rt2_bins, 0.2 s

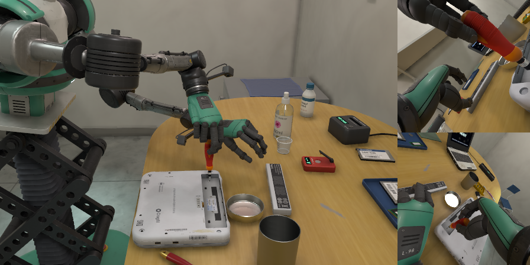R 493 -167 126, -2 -1 -100, 36 -93 0, 14, tips 19 32 124, 24 59 125, 6 62 124, -10 43 56, -22 42 51. L 618 -115 69, 67 -27 -69, -45 59 -67, 44, tips 15 -17 124, 23 -76 125, 6 -76 125, -10 -40 66, -22 -39 59. Camera 439 -1012 574, 2 90 -43, 100 -3 0

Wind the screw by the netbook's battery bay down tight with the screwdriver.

0 128 128 129 130 128 208 254 127 131 126 128 126 127 128 128 128 128 128 128 128 128 128 128 128 128 128 128 128 138 128 128 128 128 128 128 128 128 128 128 128 128 128 128 128
